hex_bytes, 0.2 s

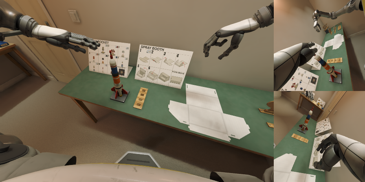R 372 219 417, 0 100 0, -84 0 54, 40, tips 14 23 134, 26 78 135, 7 79 135, -11 44 72. L -270 220 380, 25 97 6, -94 25 -23, 39, tips 30 -105 101, 29 -155 105, 4 -165 110, -19 -156 105. Base. Camera 592, 0 76 65, 100 0 0

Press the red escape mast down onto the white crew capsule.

8008008008008008009C880080080080080080080080080080080080086DA5576D7418007FA9EF800800800800800800800800800800800800800800800
